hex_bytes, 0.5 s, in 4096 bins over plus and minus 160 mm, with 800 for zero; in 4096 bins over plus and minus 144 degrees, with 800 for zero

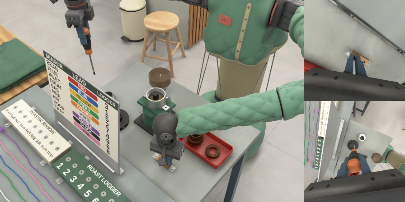R -260 586 867, 0 100 -1, 17 1 99, 29. L 5 957 598, 0 100 0, -91 0 42, 8. Camera 989, -4 72 69, 100 5 0

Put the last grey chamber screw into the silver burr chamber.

7FF8067FB800800800C9756C91C4107FE8016B6F30
